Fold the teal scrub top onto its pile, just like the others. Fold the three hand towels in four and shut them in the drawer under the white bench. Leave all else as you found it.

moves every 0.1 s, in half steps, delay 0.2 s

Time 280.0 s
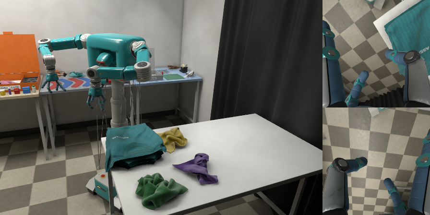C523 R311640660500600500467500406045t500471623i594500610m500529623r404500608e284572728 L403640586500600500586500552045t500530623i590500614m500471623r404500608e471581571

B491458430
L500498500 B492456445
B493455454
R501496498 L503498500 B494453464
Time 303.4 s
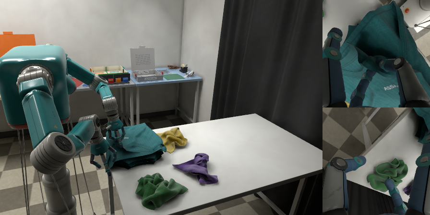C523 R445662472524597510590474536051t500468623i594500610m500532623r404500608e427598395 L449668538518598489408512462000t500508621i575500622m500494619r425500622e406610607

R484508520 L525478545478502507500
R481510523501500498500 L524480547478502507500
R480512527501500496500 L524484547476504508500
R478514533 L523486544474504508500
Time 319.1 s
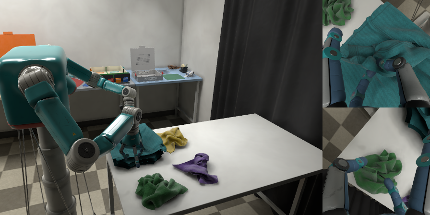C523 R473658480499600500593501537045t500471623i595500610m500529623r404500609e437615417 L460662561507581442406485468000t500508621i575500622m500494619r425500622e394612628

hold
hold
R498496499
hold
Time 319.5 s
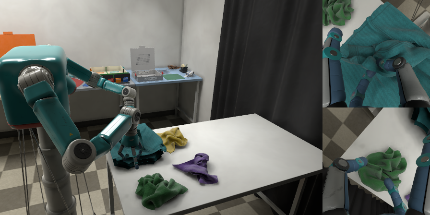C523 R472658478500600499593500537045t500471623i595500610m500529623r404500609e437615416 L460662561507581442406485468000t500508621i575500622m500494619r425500622e394612628

hold
L496496494503500499500
L492494487506500500500
L488492479511498500500
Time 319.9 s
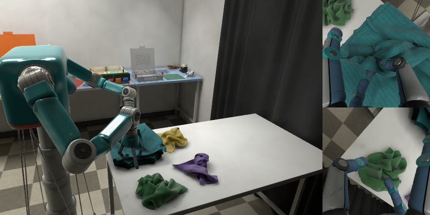C523 R472658478500600499593500537045t500471623i595500610m500529623r404500609e437614416 L460662561507581442406485468000t500508621i575500622m500494619r425500622e394612628

L486492474516498497500
L483490469518498496500
L480492466520498497500
L479494463523498495500
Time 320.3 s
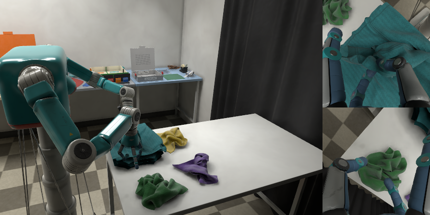C523 R472658478500600499593500537045t500471623i595500610m500529623r404500609e437614416 L458661556509586450407489466000t500508621i575500622m500494619r425500622e397610627

L481494464523498495500
L481498464522498493500
L481500464522498491500
L481506464522496491500
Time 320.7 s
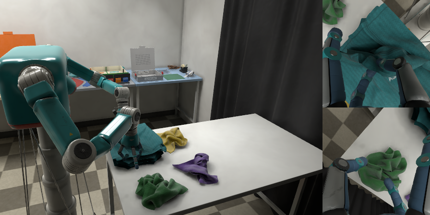C523 R472658478500600499593500537045t500471623i595500610m500529623r404500609e437614416 L454661549512593465407498463000t500508621i575500622m500494619r425500622e401609622

L483510464521496488500
L484514467519498488500e515500463
L483518469519498488500
L485522471519496488500
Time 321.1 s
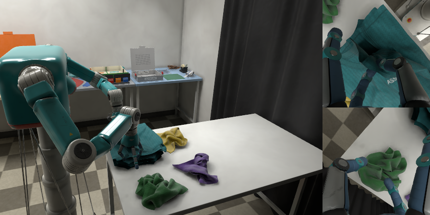C523 R472658478500600499593500537045t500471623i595500610m500529623r404500609e437614416 L451664541521596482409513462000t500508620i575500622m500494619r425500622e405609614

L485522471519496488500
L483522471520496486500
L482524472520496486500
L481526474520496486500
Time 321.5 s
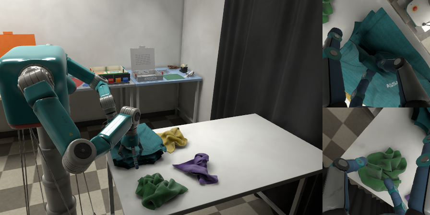C523 R472658478500600499593500537045t500471623i595500610m500529623r404500609e437614416 L448669535531595497412528462000t500508620i575500622m500494619r425500622e406611604

L483526477520498486500
L485528478519498483500
L486528480517498483500
L486526485514498484500
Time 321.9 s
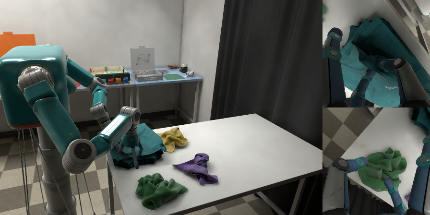C523 R472658478500600499593500537045t500471623i595500610m500529623r404500609e437614416 L445675530541590511416542466000t500508620i575500622m500494619r425500622e406613593

L489522490512498485500
L493518495507498487500
L495512496503500491500
hold
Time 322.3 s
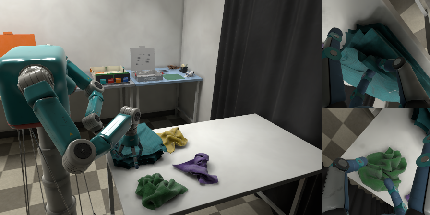C523 R472658478500600499593500537045t500471623i595500610m500529623r404500609e437614416 L443680528551584520422554469000t500508620i575500622m500494619r424500622e403616586

L498500499
hold
hold
hold
hold
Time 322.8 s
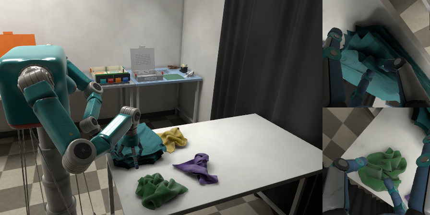C523 R472658478500600499593500537045t500471623i595500610m500529623r404500609e437614416 L443681528552583520423556469000t500508620i575500622m500494619r424500622e403617586

hold
L498496499t500488491i504500498m500517487r496500498
L498494499t500503499i513500492m500500498r489500494e505494498
L498494499t500516502i515500491m500483503r484500491
Lt500519503i513500492m500478505
L496496499t500517503i512500491m500478505r489500492
L496494499t500508501m500489502r494500495
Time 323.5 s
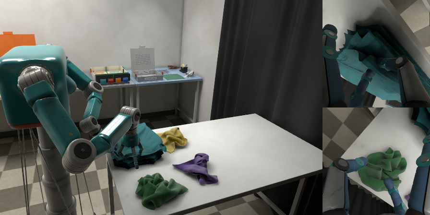C523 R472658478500600499593500537045t500471623i595500610m500529623r404500609e437614416 L443681528552583520423556469014t500516621i587500616m500488620r412500615e403616586

Lt500502500
L498494499t500499500r497500497
L496494499m500501500
L490488499499500502500
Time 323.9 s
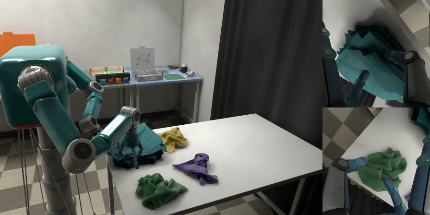C523 R472658478500600499593500537045t500471623i595500610m500529623r404500609e437614416 L442680528552583520423556469041t500528623i594500610m500473623r405500610e404616586

L484482497498500506500r497500497
L480470497497500509500
L477458500495500513500r497500497
L483446513493500519500r497500497
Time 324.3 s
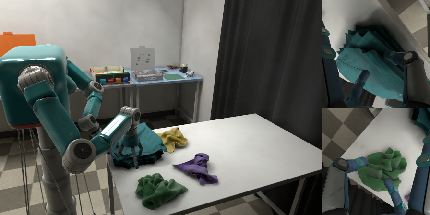C523 R472658478500600499593500537045t500471623i595500610m500529623r404500609e437614416 L440678527550585519421553469040t500527623i595500610m500473623r406500611e404615587

L490440528492500523500e518480546
L494440540492500523500e515478554
L494444547493500521500e509480558
L493448550493500521500
